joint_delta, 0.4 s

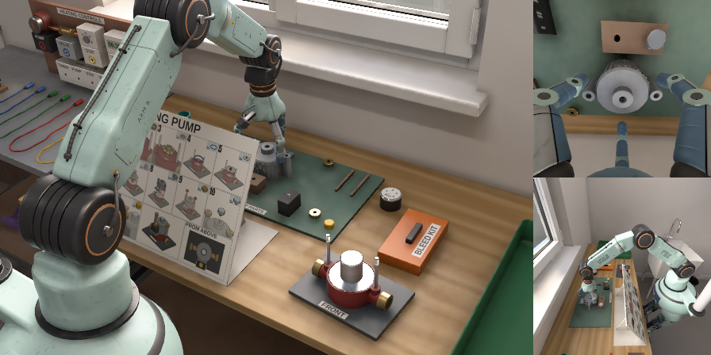R joints -8 44 78 -1 50 -55, 577 83 81, 0 1 -100, 45 89 1, 106, tips 0 -61 146, 53 31 147, -53 30 146. Torso joints 280. Base. Camera -443 -704 936, 63 50 -59, 57 -82 -7

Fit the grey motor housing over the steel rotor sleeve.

R500523499500479505501t500500500i500500500m500500500 B500500500
